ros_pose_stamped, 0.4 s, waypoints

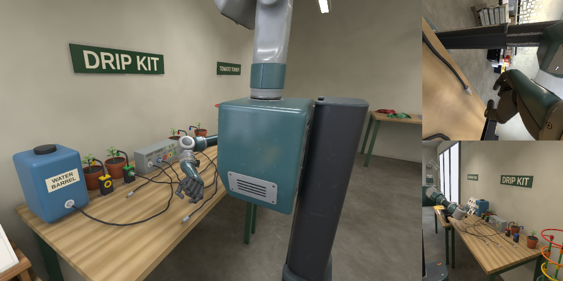R 307 -19 83, 5 71 -70, -100 7 1, 14, tips 17 26 107, 17 68 108, 6 43 75, -10 40 66, -22 39 60. Base. Camera -75 457 513, 48 -82 -31, -86 -51 2
pose: {position: {x: 0.3067, y: -0.0189, z: 0.0828}, orientation: {x: -0.627, y: 0.677, z: 0.265, w: 0.280}}
gripper: {position: 0.0140}
thumb: {thumb_x: 0.0169, thumb_y: 0.0264, thumb_z: 0.1067}
index: {index_x: 0.0173, index_y: 0.0675, index_z: 0.1079}
middle: {middle_x: 0.0065, middle_y: 0.0433, middle_z: 0.0746}
ring: {ring_x: -0.0098, ring_y: 0.0403, ring_z: 0.0661}
little: {little_x: -0.0216, little_y: 0.0390, little_z: 0.0597}
base: {forward: 0.0000, left: 0.0000, turn_left: 0.000}

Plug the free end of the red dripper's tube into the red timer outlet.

pose: {position: {x: 0.3052, y: -0.0151, z: 0.0005}, orientation: {x: -0.630, y: 0.673, z: 0.268, w: 0.279}}
gripper: {position: 0.0144}
thumb: {thumb_x: 0.0170, thumb_y: 0.0261, thumb_z: 0.1067}
index: {index_x: 0.0173, index_y: 0.0680, index_z: 0.1079}
middle: {middle_x: 0.0065, middle_y: 0.0433, middle_z: 0.0747}
ring: {ring_x: -0.0098, ring_y: 0.0403, ring_z: 0.0659}
little: {little_x: -0.0214, little_y: 0.0390, little_z: 0.0598}
base: {forward: 0.0001, left: 0.0000, turn_left: 0.000}
